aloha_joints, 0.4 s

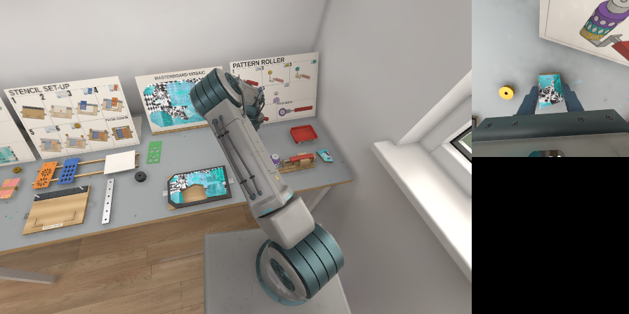R joints -29 63 -43 89 53 50 118, 631 14 829, 0 0 -100, 47 -88 -1, 44. Torso joints 563. Base. Camera -3 143 1564, 58 -6 -82, -10 -99 0
[-0.500, 1.102, -0.747, 1.549, 0.918, 0.875, 2.055, 0.40, 0.563, 0.000, 0.000, 0.000]

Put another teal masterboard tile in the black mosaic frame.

[-0.624, 0.904, -0.699, 1.761, 0.804, 0.787, 1.630, 0.39, 0.563, 0.000, 0.000, 0.000]
